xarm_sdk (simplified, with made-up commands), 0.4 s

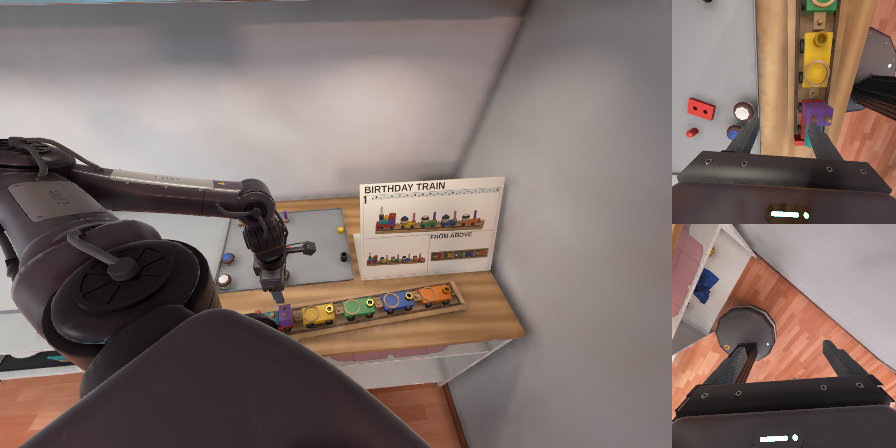R 264 -361 272, 0 0 -100, 0 -100 0, 110. L 257 383 113, 0 -1 -100, -69 -72 0, 69. Base. Head 42 48. Camera 110 53 721, 49 45 -74, 67 -74 0
right.set_servo_cartesian([263.7, -361.0, 272.0, -179.9, 0.2, 0.1])
right.set_gripper_position(850)
left.set_servo_cartesian([256.9, 382.6, 112.7, 179.8, -0.3, -43.8])
left.set_gripper_position(537)
base.move(0.0, 0.0, 0.0)
head.move(42.4, 48.0)

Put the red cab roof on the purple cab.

right.set_servo_cartesian([263.8, -360.6, 272.1, -179.9, 0.2, 0.1])
left.set_servo_cartesian([326.2, 476.9, 87.7, 180.1, -0.2, -54.8])
base.move(0.0, -0.1, 0.0)
